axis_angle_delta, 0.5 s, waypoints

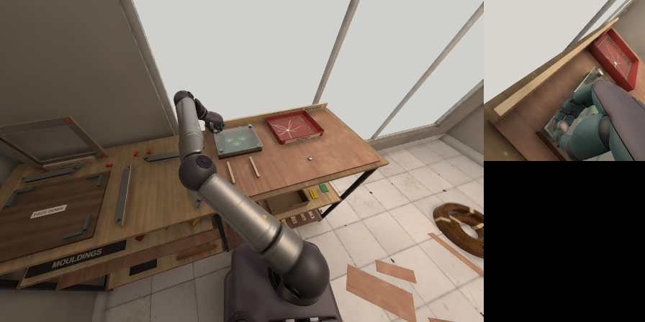R 679 257 66, -1 1 -100, 48 -88 -1, 11, tips 15 35 123, 23 60 125, 6 61 125, -10 42 56, -22 42 51. Base. Camera 20 152 610, 64 -3 -77, -5 -100 0

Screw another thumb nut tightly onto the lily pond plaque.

position: -0.2 0.0 0.4; rotation: -0.09 0.03 -1.00 4.2; gripper: 2.2; thumb: 0.0 -0.8 0.0; index: 0.0 0.8 0.0; middle: 0.0 0.7 0.0; ring: 0.0 -0.1 0.1; little: 0.1 -0.1 0.0
base: 0.0 0.0 0.0
